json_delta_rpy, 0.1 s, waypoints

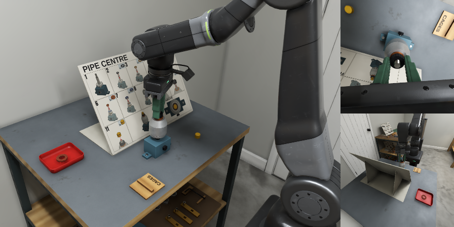R 528 5 151, 0 0 -100, -39 92 0, 26. Base. Camera 12 556 598, 56 -65 -51, -74 -67 5

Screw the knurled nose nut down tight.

{"arm": {"position": {"x": -0.1, "y": -0.3, "z": -0.1}, "rotation": {"roll": 0.0, "pitch": 0.1, "yaw": -3.0}, "grip": 0.33}, "base": {"forward": 0.3, "left": 0.2, "turn_left": 0.0}}
